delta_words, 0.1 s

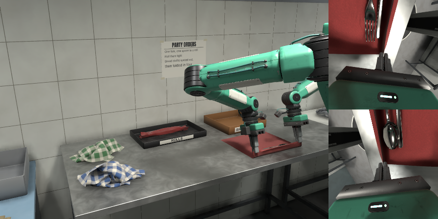R 649 527 1271, 14 94 -30, -39 33 86, 2. L 401 527 1162, 13 95 -29, 39 -32 -87, 2. Base. Camera 567, -1 27 96, 100 3 0

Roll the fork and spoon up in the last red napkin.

R left 5 up 3 away 10 tipnear 6 tipright 3 open 2 L left 5 up 3 away 11 tipnear 6 tipright 3 open 2 B500500500
